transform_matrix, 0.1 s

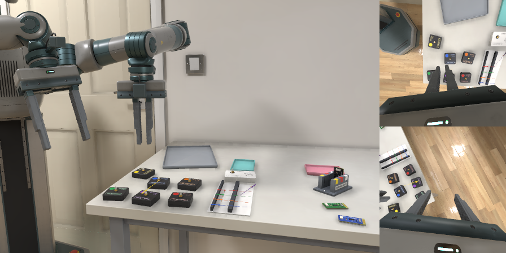R 647 214 181, 30 19 -93, 34 -94 -8, 77. L 539 417 140, -1 0 -100, 41 91 0, 16. Camera 1376 216 324, -91 37 -17, 38 92 -2
right matrix: 0.890 0.341 0.304 0.647 0.295 -0.937 0.188 0.214 0.349 -0.078 -0.934 0.181; gripper: 0.077
left matrix: -0.913 0.407 -0.013 0.539 0.407 0.913 0.001 0.417 0.012 -0.004 -1.000 0.140; gripper: 0.016

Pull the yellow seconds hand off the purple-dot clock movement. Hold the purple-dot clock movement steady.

right matrix: 0.770 0.496 0.402 0.633 0.395 -0.865 0.310 0.262 0.502 -0.080 -0.861 0.140; gripper: 0.073
left matrix: -0.824 0.567 -0.001 0.595 0.567 0.824 0.001 0.405 0.002 0.000 -1.000 0.096
